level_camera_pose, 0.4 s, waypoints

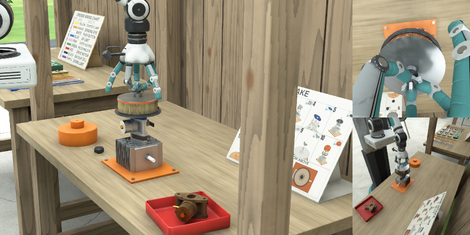R -120 400 1685, -1 100 0, 47 0 88, 12, tips 0 -13 132, 90 -29 145, 9 12 132, -8 12 132, -90 -29 145. Base. Camera 1395, 0 28 96, 100 0 0
R470600671499600500547500588012t500500500i500500500m500500500r500500500l500500500 B500500500

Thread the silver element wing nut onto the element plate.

R470601671499600500547500588000t500504497m499498498r501498498
